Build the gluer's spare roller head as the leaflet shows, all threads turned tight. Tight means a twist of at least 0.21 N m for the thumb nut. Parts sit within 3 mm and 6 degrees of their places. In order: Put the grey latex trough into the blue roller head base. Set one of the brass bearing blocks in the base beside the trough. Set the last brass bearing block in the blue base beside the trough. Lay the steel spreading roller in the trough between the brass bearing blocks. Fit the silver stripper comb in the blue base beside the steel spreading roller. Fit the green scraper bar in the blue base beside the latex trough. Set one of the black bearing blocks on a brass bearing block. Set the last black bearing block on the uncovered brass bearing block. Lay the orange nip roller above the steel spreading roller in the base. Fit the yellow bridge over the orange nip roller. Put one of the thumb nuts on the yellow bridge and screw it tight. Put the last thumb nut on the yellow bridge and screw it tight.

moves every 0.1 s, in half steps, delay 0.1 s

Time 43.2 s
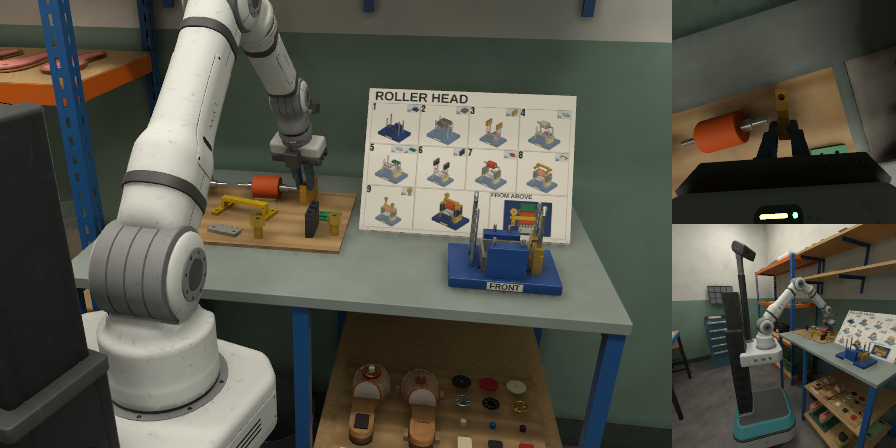C524 R483625577512594532594500465016e458517484

R500458500
R500428500
R504406495
R513402477502500499500
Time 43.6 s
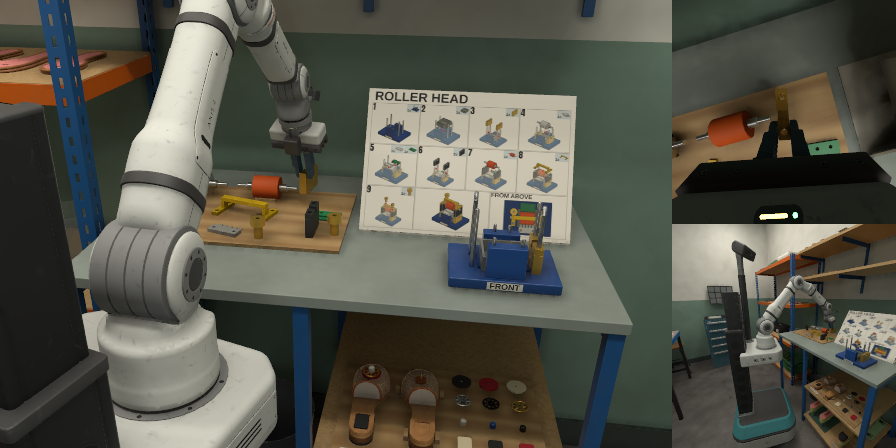C524 R483616577512594532594500465016e457515481

R523410454500498497500
R535432430
R544448416499496498500
R552460410498496497500
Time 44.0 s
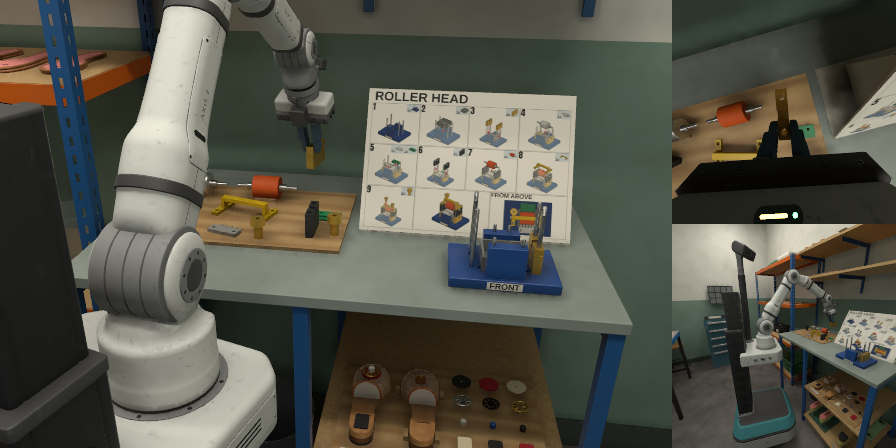C524 R490598564513594532594499467016e457504465

R554462410498496497500
R557464413496496495500
R564466416496496495500
R570470421495496494500
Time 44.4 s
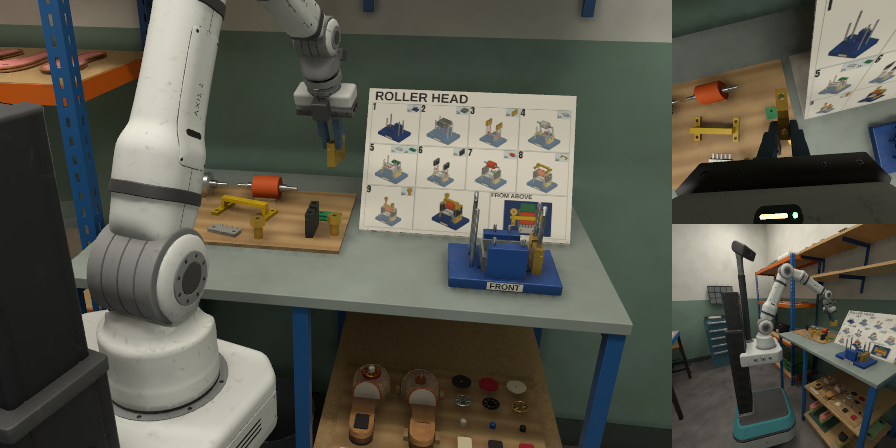C524 R502591546514594530595495470016e458497452

R575472424497496492500
R579474426497496492500
R583476428494496492500
R586478431494496492500
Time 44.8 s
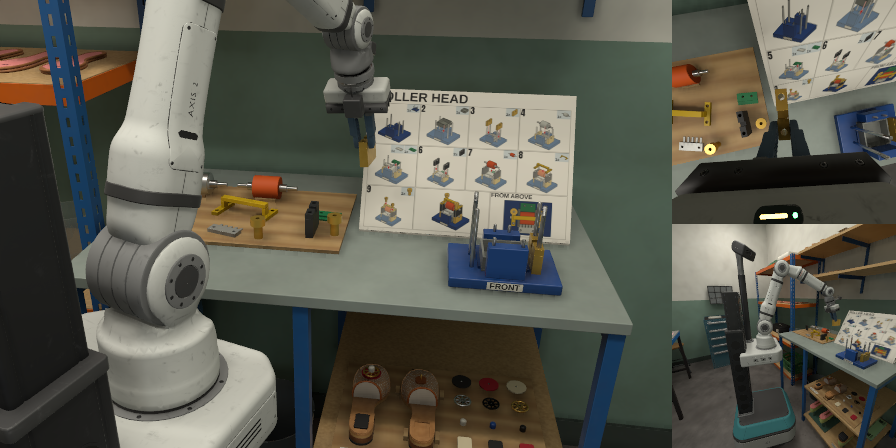C524 R518586530518595527596490473016e459495443

R586480434497496492500
R584482432499496496500
R586486431500494500500
R584492432502494506500
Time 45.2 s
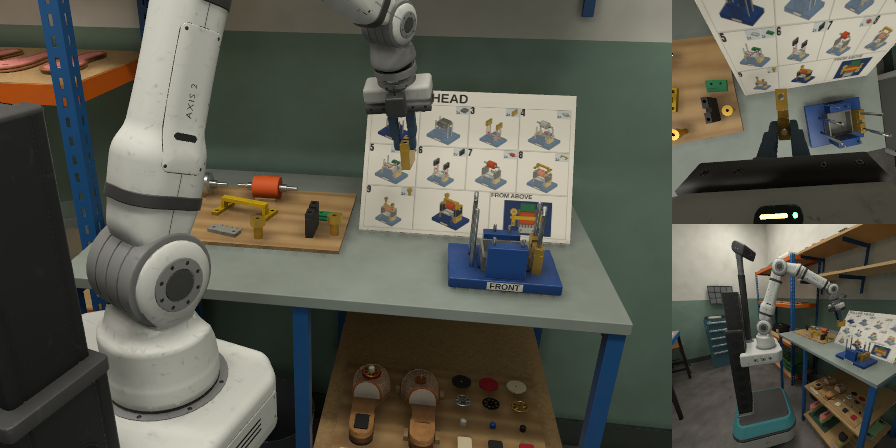C524 R535583516519595526596487477016e463494439

R584498435503494508500
R582500436507494510500
R579504439509492511500
R571508445507494510500
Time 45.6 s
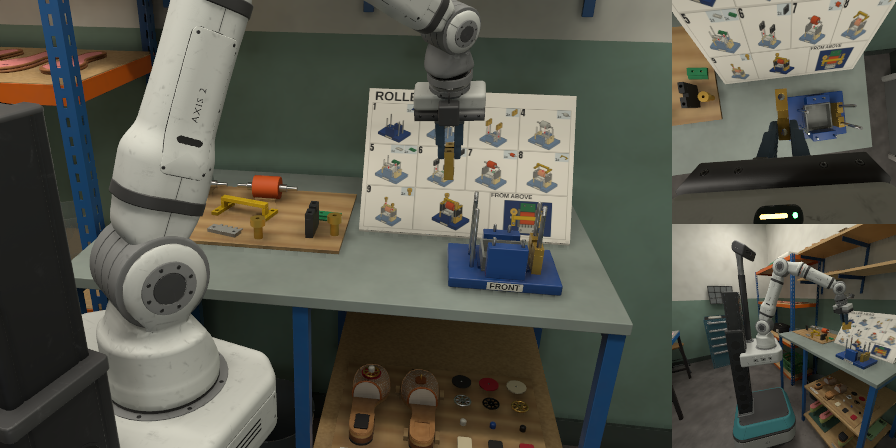C524 R552584503510595531598496481016e472496437

R555514457506496508500
R532520476
R513522487501498502500
R502514496
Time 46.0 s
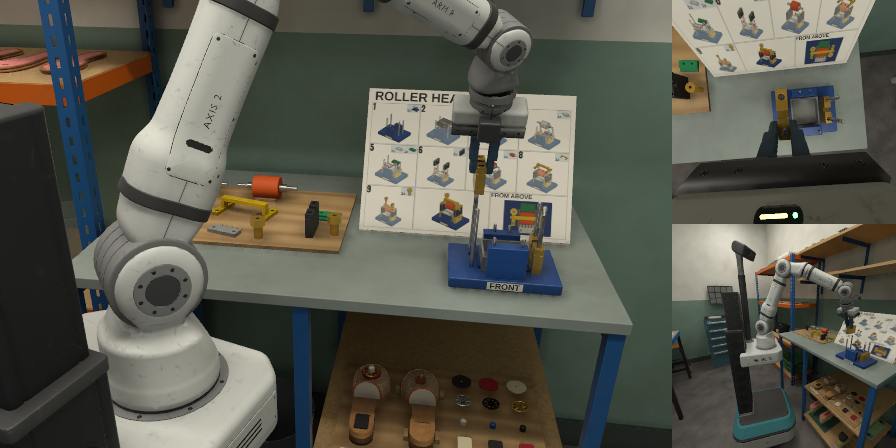C524 R560588496506594534599500483016e479499437

hold
hold
hold
R498504501
R498512501
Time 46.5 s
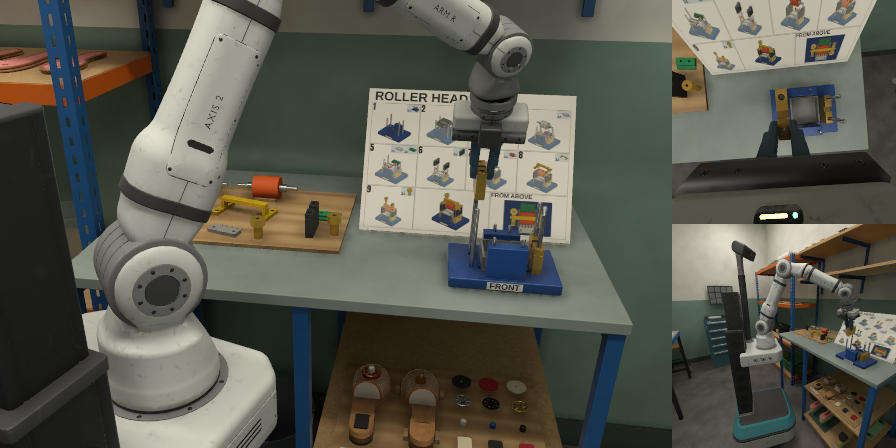C524 R560589496506594533599500484016e480499437

R500514500
R500510500502500499500
R500506500
hold
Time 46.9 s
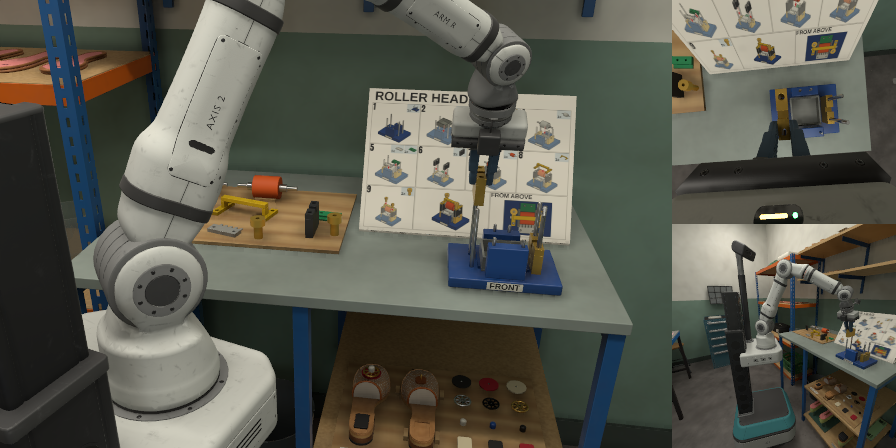C524 R560592496506594534599500484016e480500437

hold
hold
R500508500
R500522500
R500536500
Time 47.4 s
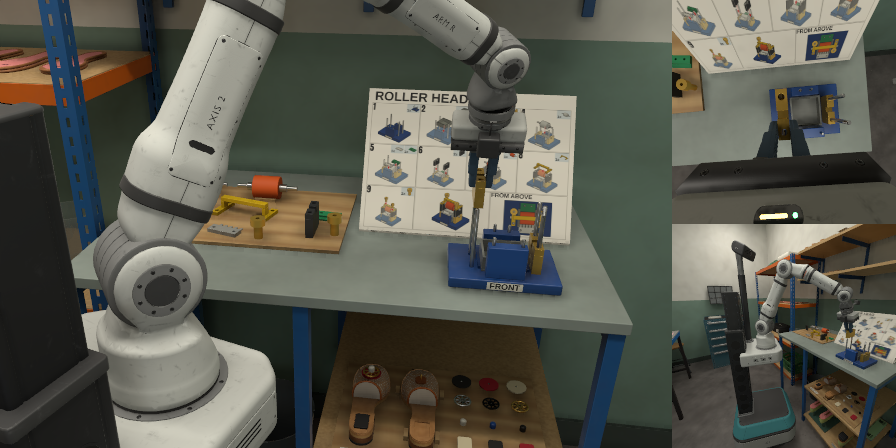C524 R560593496506594534599500484016e481500437

R500544500
R499548498
R499550498
R500552500
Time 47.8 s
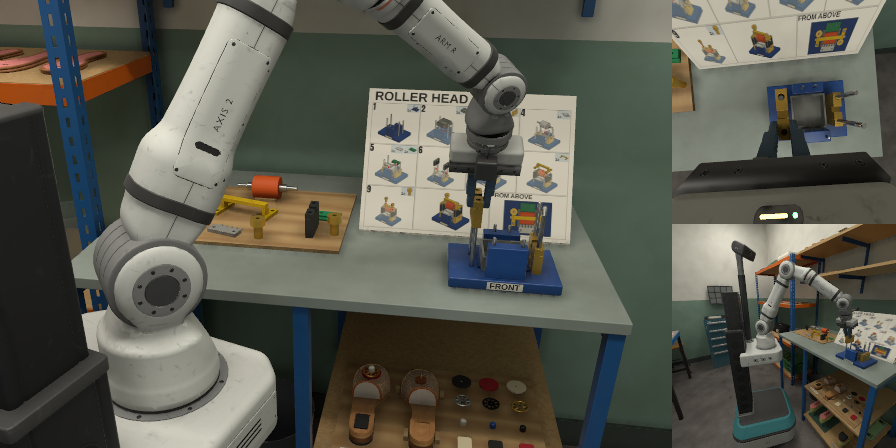C524 R560604496506594534599500484016e485502439

R500552500
R500552500
R499550498
R499540498
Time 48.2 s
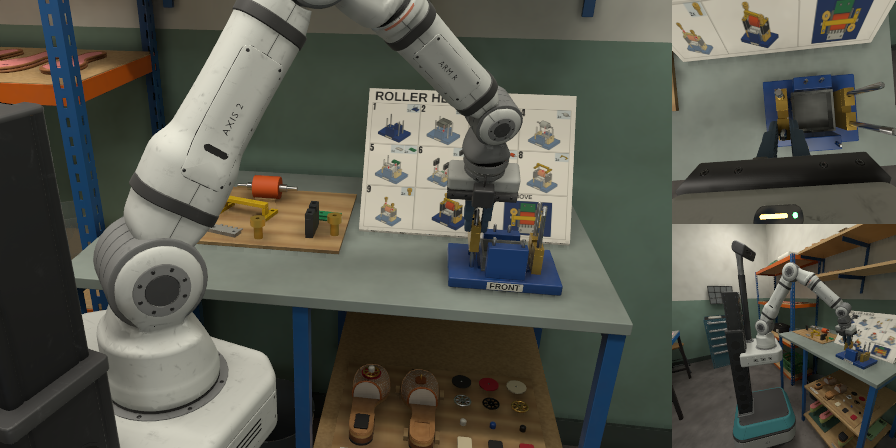C524 R560616496506594534599500484016e490505442

R500530500
R500520500
R500514500
hold
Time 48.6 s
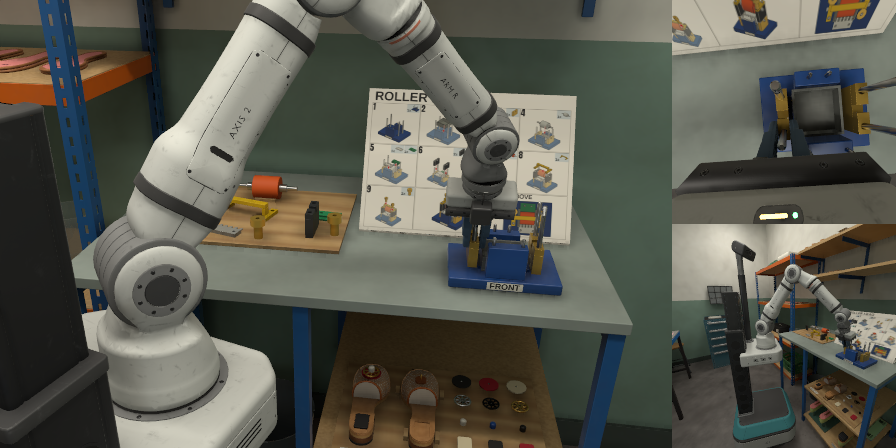C524 R560621497506594534599500484016e492507443

R499500498
hold
hold
R500500500500500500510
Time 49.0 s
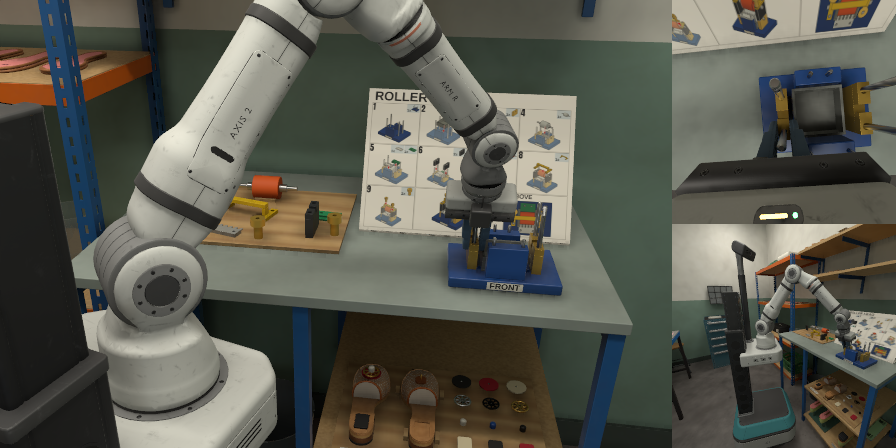C524 R560622496506594534599500484016e492507443

R500500500500500500508
hold
hold
R500488500
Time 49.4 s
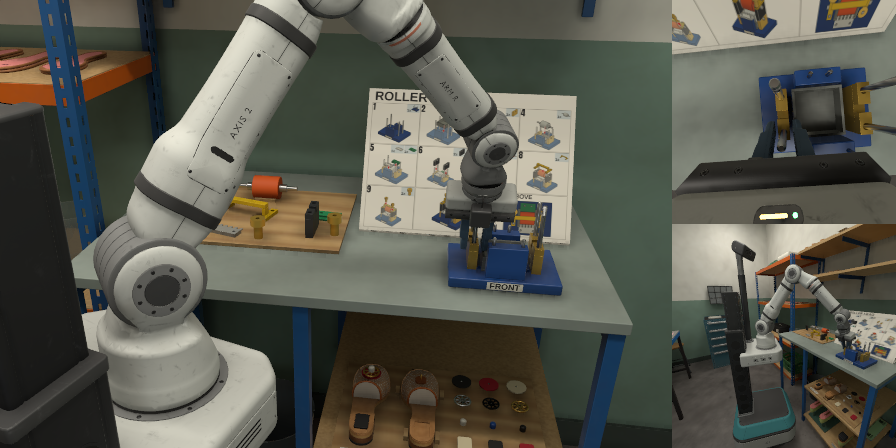C524 R560622496506594534599500484024e492507443

R500466500
R500440500
R500418500
R498406501
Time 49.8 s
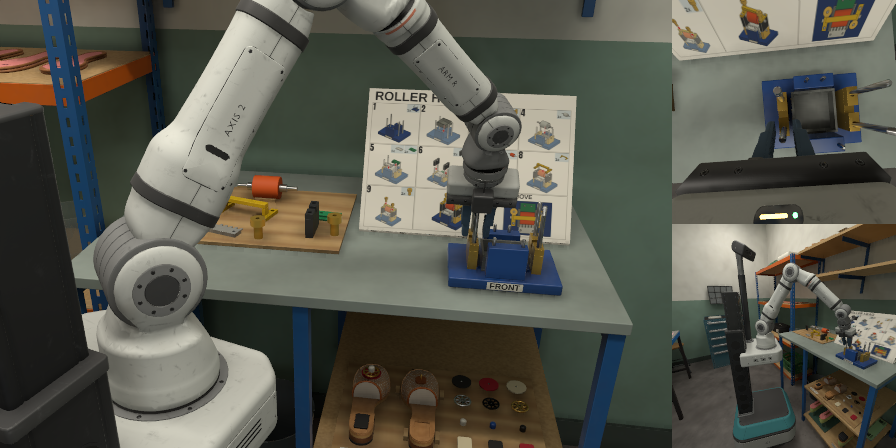C524 R560613496506594534599500484024e490505442

R498404501
R488412507500498500540
R467430523499500498540
R441456538496500495540
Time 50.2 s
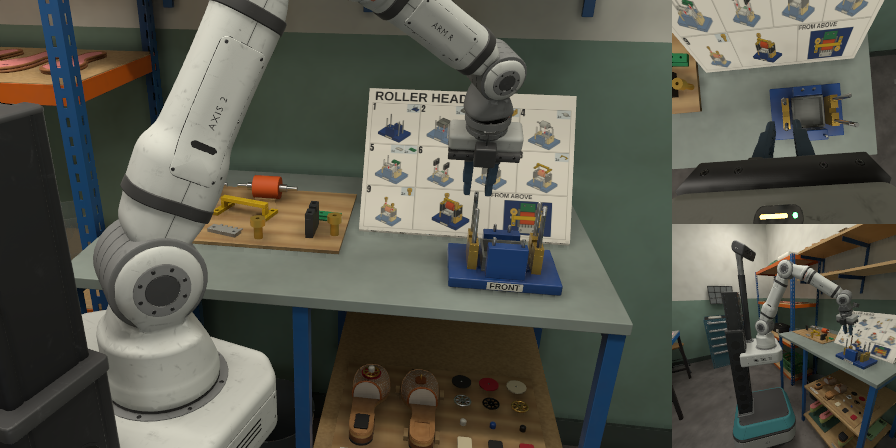C524 R558594497506594534599499484024e482500438

R419484552494502492540
R410502560494502492540
R405510563495502494540
R406510562497500492500
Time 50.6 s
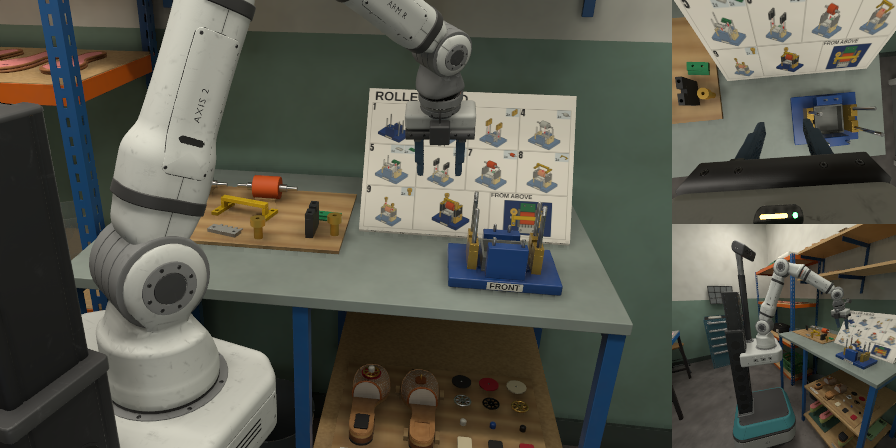C524 R539592510512595530598493483062e468496439

R405510560498500494500
R404508562498500497500
R405508563499500498500
R405508563
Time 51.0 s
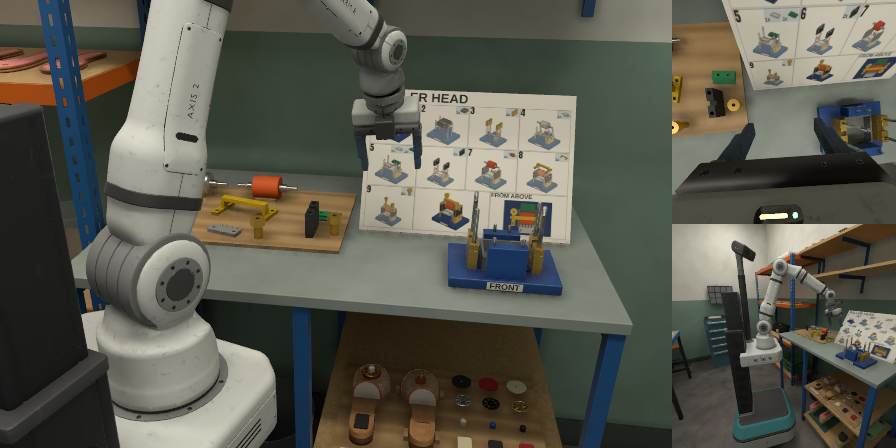C524 R522593522516595528598489483084e462495441

R404508562
R402508563501500504500
R403508564502498506500
R403506564503498508500
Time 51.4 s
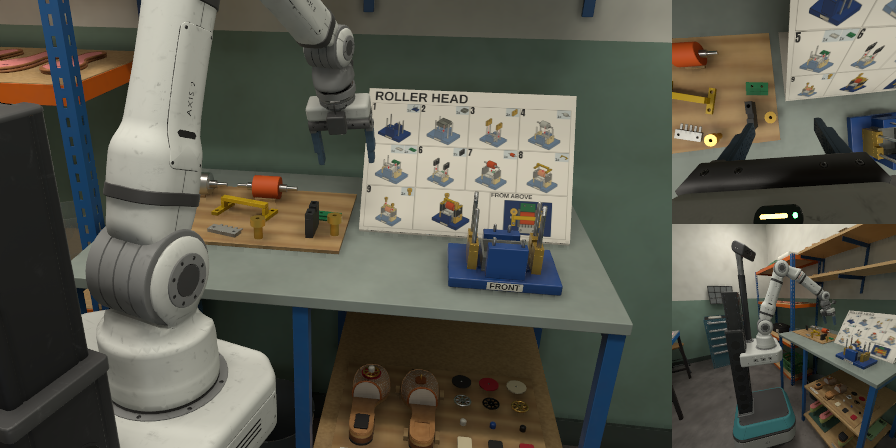C524 R502595535515595528598490482084e457495445

R402506563503498508500
R402506563503498508500
R403508564505498506500
R403510564505498506500
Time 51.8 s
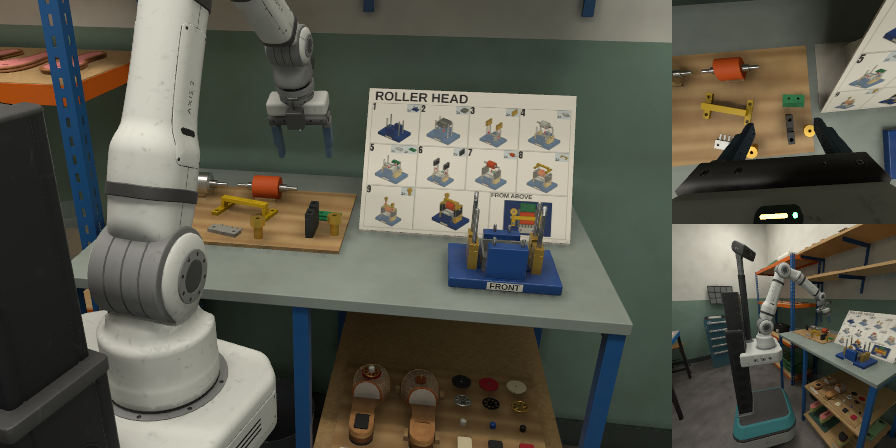C524 R480597551510595531599495484084e452497454

R402510563505498506500
R402512563
R404512562504500505500
R405514563
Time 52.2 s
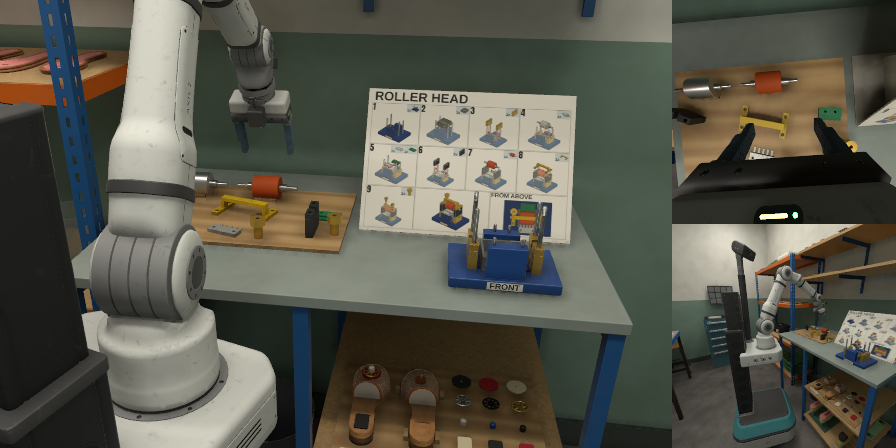C524 R460599564507594533599499484084e446501463

R405516563
R405518563501498502500
R405518563
R406518562
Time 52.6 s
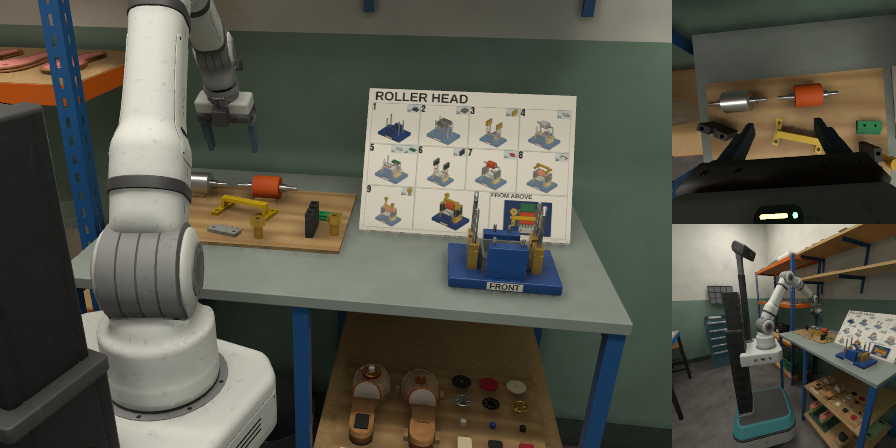C524 R440603578506594534599500484084e439508474

R405520560
R416524555
R433532544
R455536530
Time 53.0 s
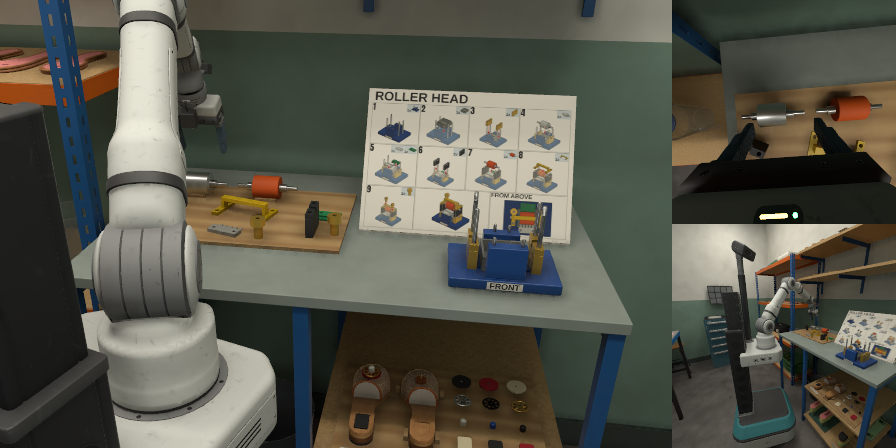C524 R425607588506594534599500484084e433515482

R478534514
R492524503
hold
hold
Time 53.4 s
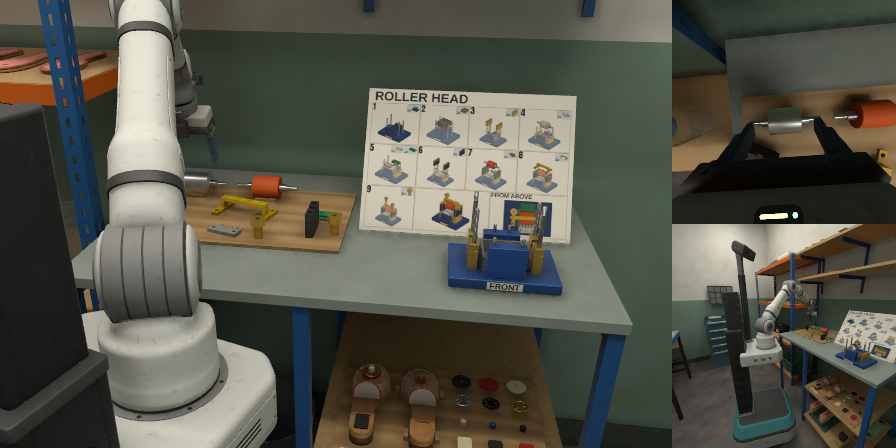C524 R420613591505594534599500485084e430520487

hold
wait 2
R502518503
R504534505
R502544503
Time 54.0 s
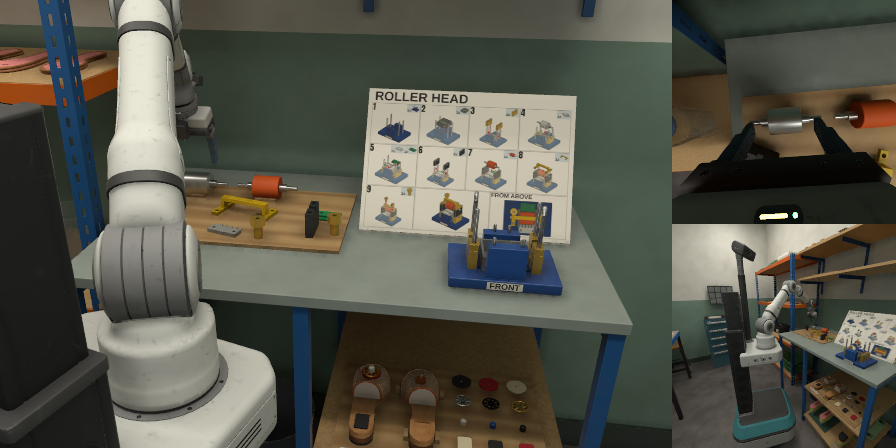C524 R420614591505594534599500485084e430520488

R500536500
R500528500
R500522500
hold
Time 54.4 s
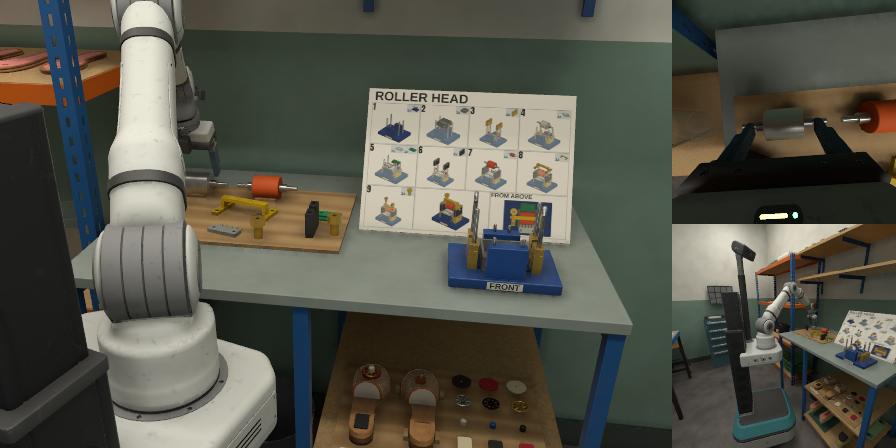C524 R421623592505594534599500485084e429524491

hold
hold
R500500500500500500460
R500500500500500500460
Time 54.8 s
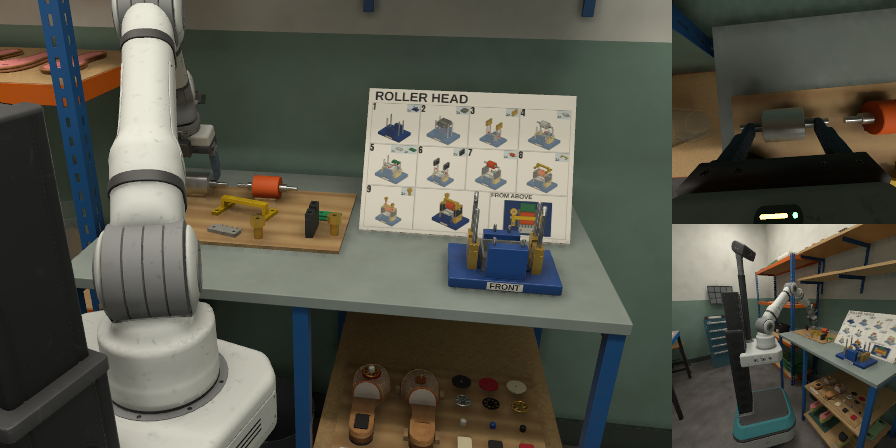C524 R421624592505594534599500485084e429524491

R500500500500502500460
R500500500500500500460
R500500500500500500460
R502500499500500500460
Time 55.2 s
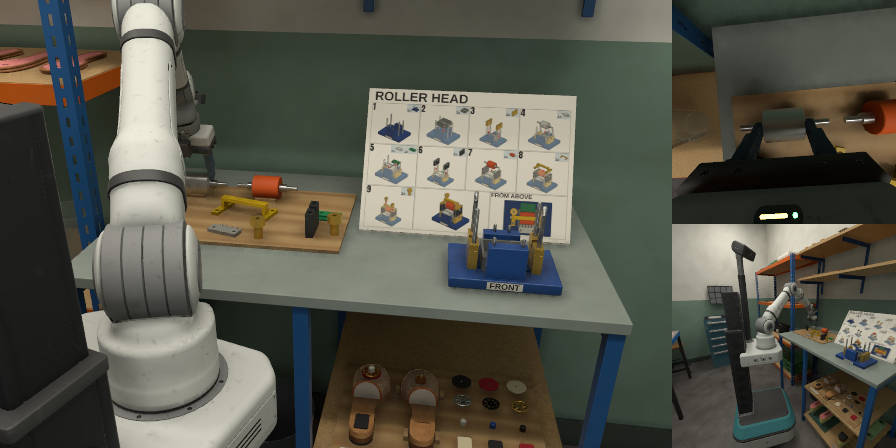C524 R420624592505594534599500484060e429524491

R502500499500500500490
R502500499500500500490
R502500499500500500490
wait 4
R500480500
R500456500
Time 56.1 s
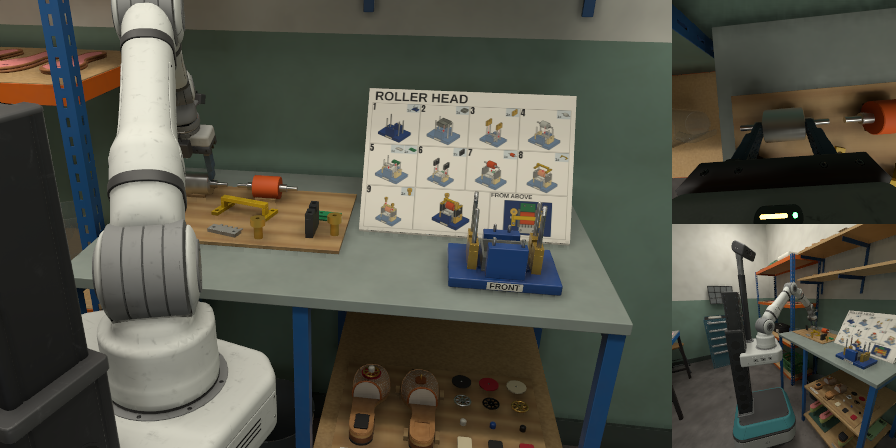C524 R421624592505594534599500484060e429524491

R501420502
R506398495
R529400482
R554416466
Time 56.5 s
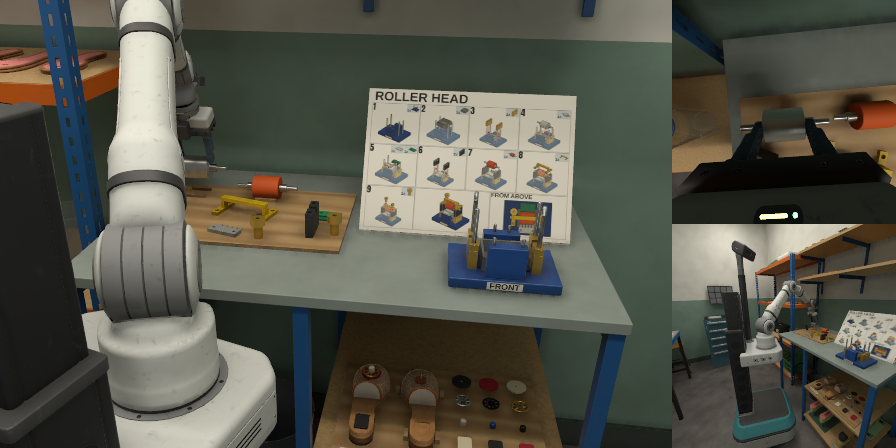C524 R422608591505594534599500484060e431517484

R579440452
R590458446
R594470442
R596470444
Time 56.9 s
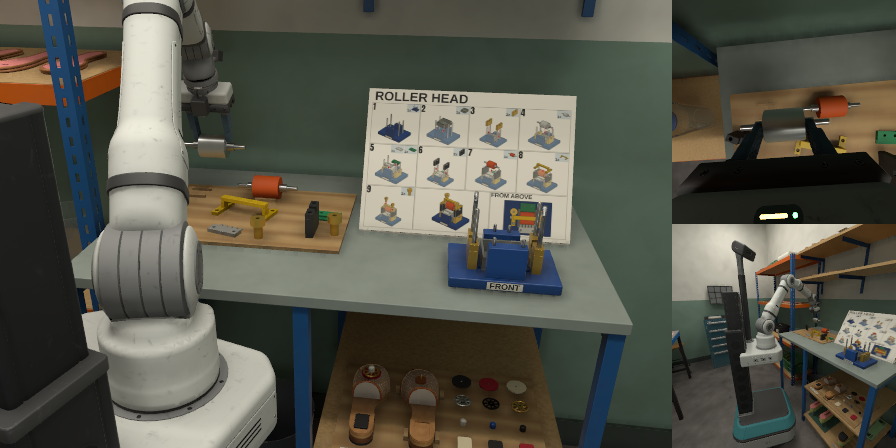C524 R438598581505594534599500484060e440507473

R597470443
R597472443500502497500
R596474441499502496500
R596474441
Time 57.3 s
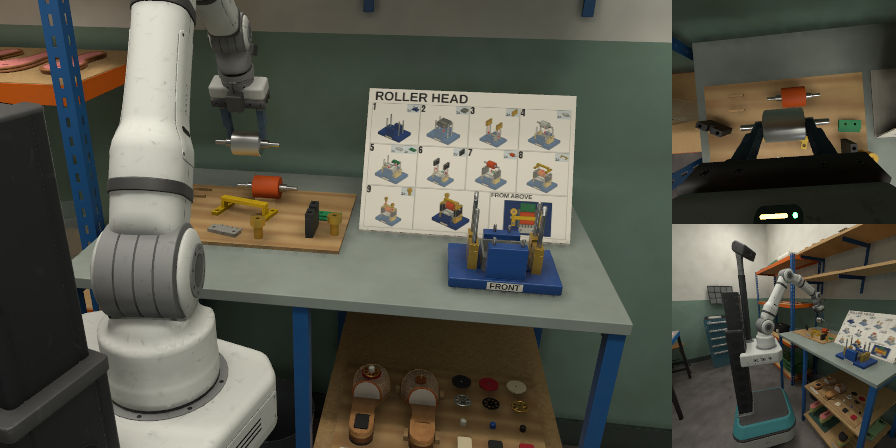C524 R458593569506594534599499484060e446501462

R597476443498500497500
R599476441496500495500
R597478443498502494500
R599480441498502494500
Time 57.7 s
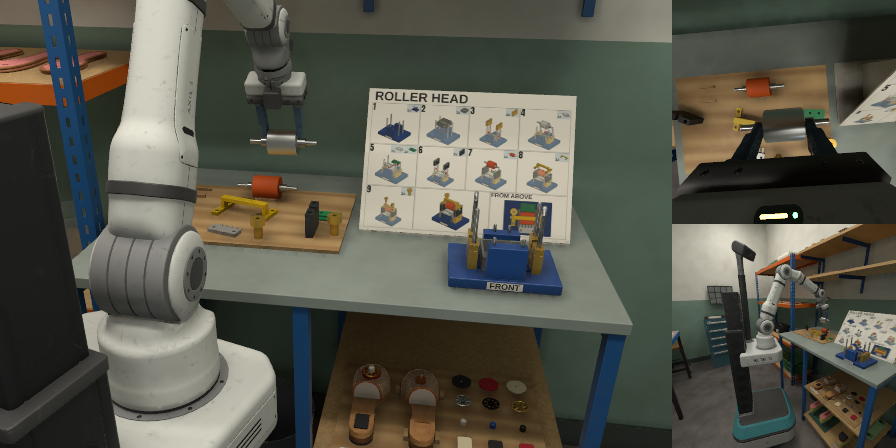C524 R475589558508594532599497484060e451498456

R599482441497502492500
R599482441497502492500
R599482441497502492500
R598482440497502492500
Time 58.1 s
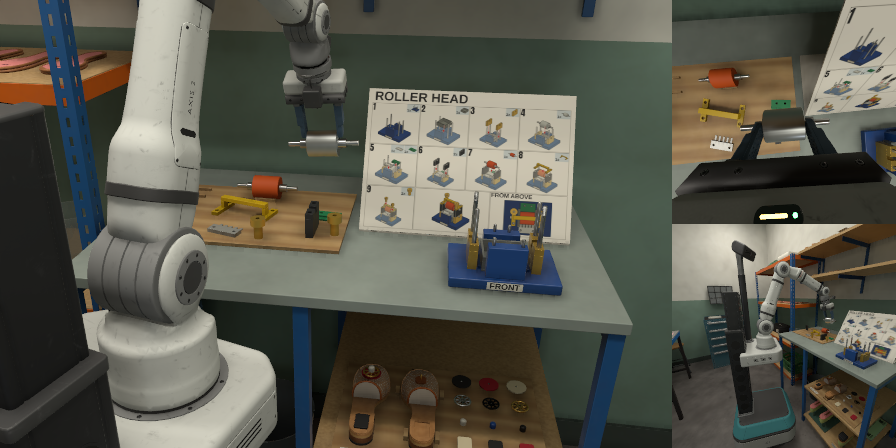C524 R498585544513594530598492483060e456495447

R599484441
R599484441498500494500
R600486443
R597488443
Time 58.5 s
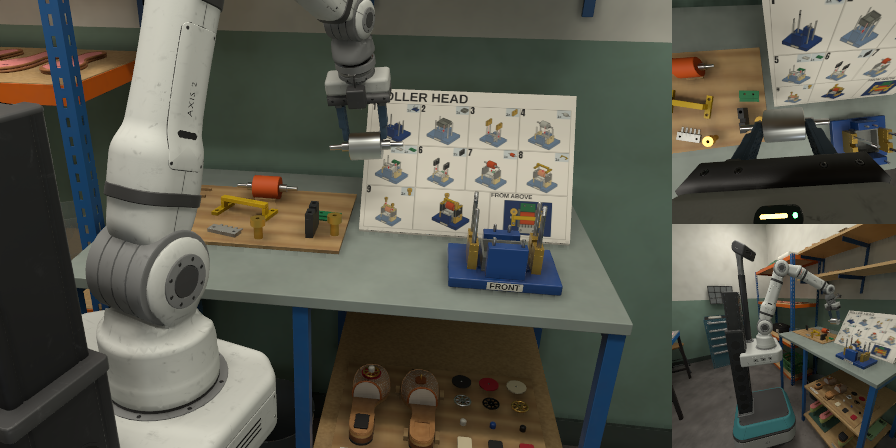C524 R519583532517594528598488482060e460495443

R597492443
R599492441501500502500
R597494443502500503500
R597496443504500505500
